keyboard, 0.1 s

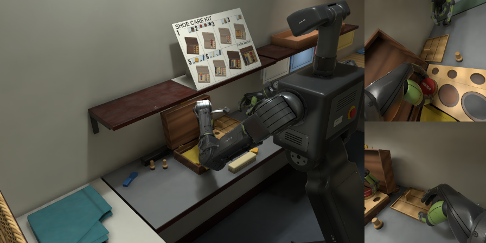R 276 825 1579, -52 78 -35, -69 -15 71, 25, tips 15 27 124, 24 67 125, 6 67 125, -10 40 66, -22 39 59. L 77 846 1399, 1 100 -1, -9 -1 -100, 42, tips 15 -17 125, 24 -74 126, 6 -74 125, -10 -43 56, -22 -42 51. Base. Camera 913, -3 48 88, 100 6 0

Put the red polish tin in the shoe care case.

L> f2 x15
